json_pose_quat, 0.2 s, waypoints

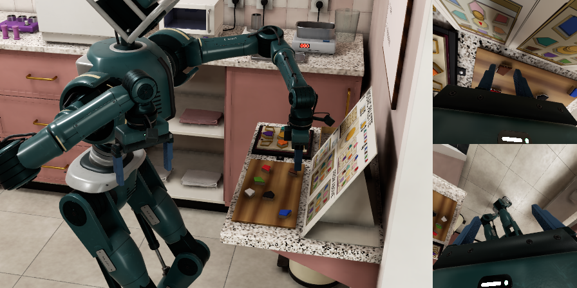R 255 -341 228, -1 0 -100, -55 -83 0, 110. L 492 147 50, 0 0 -100, 29 -96 0, 40. Base. Camera 837 -1337 896, -33 82 -46, 93 38 0
{"right": {"position": [0.255, -0.341, 0.228], "rotation": [0.001, 0.957, -0.289, -0.003], "gripper": 0.110}, "left": {"position": [0.492, 0.147, 0.050], "rotation": [0.000, 0.989, 0.145, 0.002], "gripper": 0.040}, "base": [0.000, 0.000, 0.000]}

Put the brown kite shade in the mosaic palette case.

{"left": {"rotation": [-0.001, 0.990, 0.144, 0.003]}}
